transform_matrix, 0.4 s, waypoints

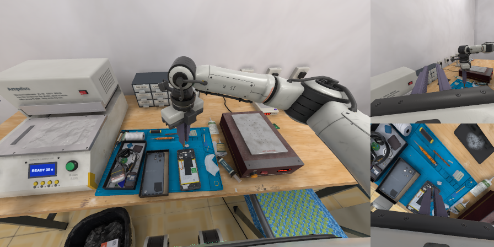R 441 -26 94, 0 0 -100, 54 -84 0, 9. L 377 345 355, 73 -68 1, -68 -73 0, 24. Base. Head -5 46. Camera 150 -7 480, 69 -6 -72, -9 -100 0
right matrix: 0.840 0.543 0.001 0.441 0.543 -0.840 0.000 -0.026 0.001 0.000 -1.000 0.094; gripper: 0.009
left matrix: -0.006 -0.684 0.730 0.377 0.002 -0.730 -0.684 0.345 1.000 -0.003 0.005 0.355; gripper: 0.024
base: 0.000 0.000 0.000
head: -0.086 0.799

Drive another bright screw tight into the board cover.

right matrix: 0.041 0.999 0.001 0.442 0.999 -0.041 0.001 -0.027 0.001 0.001 -1.000 0.094; gripper: 0.000
left matrix: -0.006 -0.684 0.730 0.377 0.002 -0.730 -0.684 0.345 1.000 -0.002 0.006 0.354
